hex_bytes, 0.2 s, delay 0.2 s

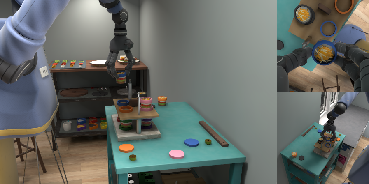R -81 278 1311, 1 100 1, -79 1 -61, 43, tips 0 -32 176, 15 34 178, -15 33 178. Base. Camera 530, 0 27 96, 100 0 0

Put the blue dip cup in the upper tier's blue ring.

84181494A7FC7FE7C2D0A800800800800800800800800800800800800
